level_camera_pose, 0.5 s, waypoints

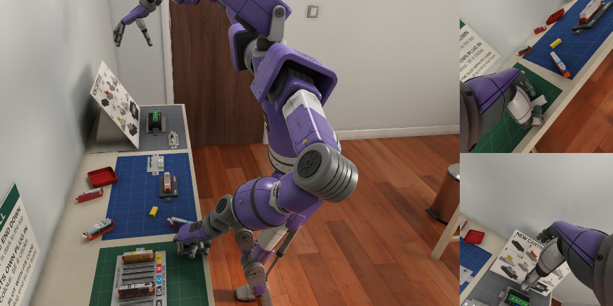R -351 344 1329, 0 100 0, -99 0 -17, 96, tips 15 -12 123, 21 106 124, 4 106 125, -13 107 122. L -79 768 691, -4 100 1, 98 4 -19, 13, tips 17 -27 107, 17 -67 108, 6 -43 74, -10 -40 66. Base. Camera 773, 2 52 85, 100 -4 0
R412586582500600500401500483096t500500500i500500500m500500500r500500500 L480692423496600501598504481013t500500500i500500500m500500500r500500500 B500500500

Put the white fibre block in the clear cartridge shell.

L480692423496600500598504482005t501495500i501506500r500501499
